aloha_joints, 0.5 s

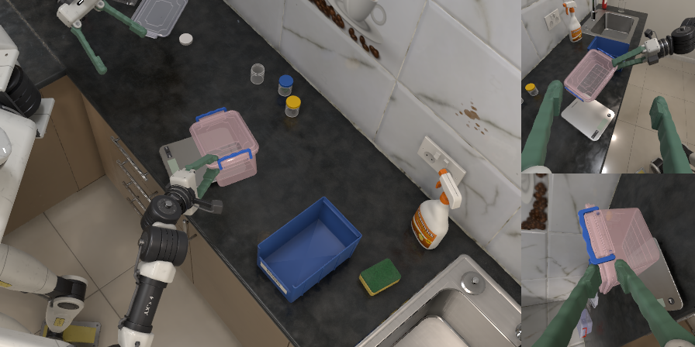R joints 88 0 -63 98 -45 -36 -34, 535 271 248, 33 84 -43, 17 -50 -85, 20. L joints 131 132 -46 144 -57 45 -76, 301 445 444, 75 -42 -50, -53 -85 -7, 124. Torso joints 457. Camera 662 -552 1646, 0 50 -86, 99 10 6
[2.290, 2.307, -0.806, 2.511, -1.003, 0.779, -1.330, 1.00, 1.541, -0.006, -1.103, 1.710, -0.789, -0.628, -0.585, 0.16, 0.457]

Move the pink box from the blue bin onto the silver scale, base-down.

[2.291, 2.307, -0.808, 2.511, -1.003, 0.778, -1.330, 1.00, 1.235, -0.013, -1.208, 1.629, -0.373, -0.452, -0.812, 0.00, 0.457]
